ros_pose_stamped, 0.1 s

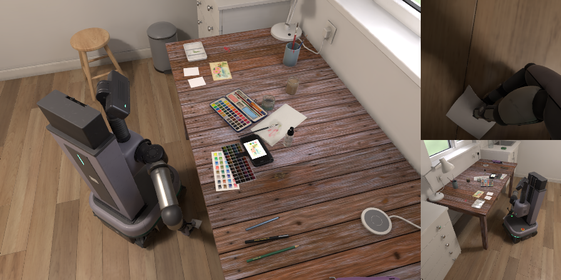R 41 -352 35, 79 -9 -60, -60 -22 -77, 0, tips 13 32 106, 15 43 106, 5 37 58, -9 35 51. Camera -445 -796 1635, 53 34 -78, 52 -85 -2
pose: {position: {x: 0.0405, y: -0.3519, z: 0.0352}, orientation: {x: -0.685, y: 0.575, z: -0.372, w: 0.247}}
gripper: {position: 0.0000}
thumb: {thumb_x: 0.0128, thumb_y: 0.0320, thumb_z: 0.1060}
index: {index_x: 0.0145, index_y: 0.0434, index_z: 0.1056}
middle: {middle_x: 0.0055, middle_y: 0.0369, middle_z: 0.0575}
ring: {ring_x: -0.0086, ring_y: 0.0349, ring_z: 0.0508}

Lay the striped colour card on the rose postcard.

pose: {position: {x: 0.0405, y: -0.3517, z: 0.0416}, orientation: {x: -0.698, y: 0.560, z: -0.372, w: 0.248}}
thumb: {thumb_x: 0.0136, thumb_y: 0.0415, thumb_z: 0.1032}
index: {index_x: 0.0154, index_y: 0.0364, index_z: 0.1036}
middle: {middle_x: 0.0055, middle_y: 0.0369, middle_z: 0.0577}
ring: {ring_x: -0.0086, ring_y: 0.0349, ring_z: 0.0507}
